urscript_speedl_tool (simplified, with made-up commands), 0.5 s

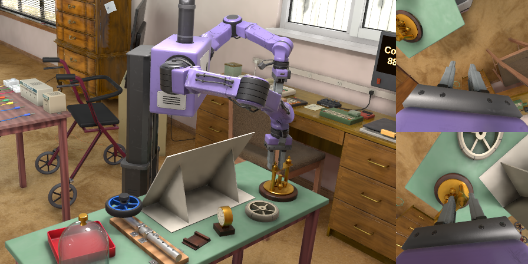R 345 749 1669, -1 100 -2, -99 -1 -14, 32. L 385 565 2016, 1 100 1, -5 -1 100, 32. Base. Camera 884, 2 35 94, 100 -6 0

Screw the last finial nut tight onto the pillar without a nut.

right: speedl(in_tool([0.001, 0.000, 0.000, 0.00, 0.01, -1.88]), a=5)
right: rq_move(167)
left: speedl(in_tool([0.000, 0.000, 0.000, 0.00, 0.00, 0.00]), a=5)
left: rq_move(167)
set_base([0.000, 0.000, 0.000])
